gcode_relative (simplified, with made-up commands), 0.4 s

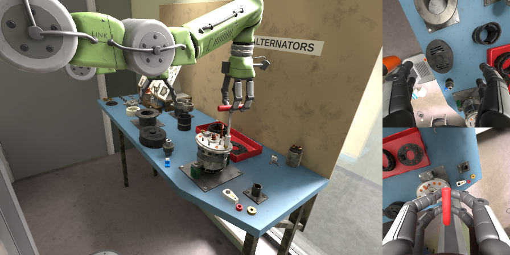R 541 -164 276, 1 -1 -100, -31 -95 1, 10, tips 19 -13 145, 18 14 145, -18 13 145, -18 -13 145. L 480 226 194, 0 0 -100, 94 -34 0, 126, tips 18 73 147, 18 -74 147, -18 -74 147, -18 74 147. Base. Camera 64 -592 500, 54 73 -43, 82 -58 4

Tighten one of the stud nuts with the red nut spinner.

T1 G91 G1 X2.2 Y0.2 Z-0.3 A0.2 B-0.1 C1.1 S0.3
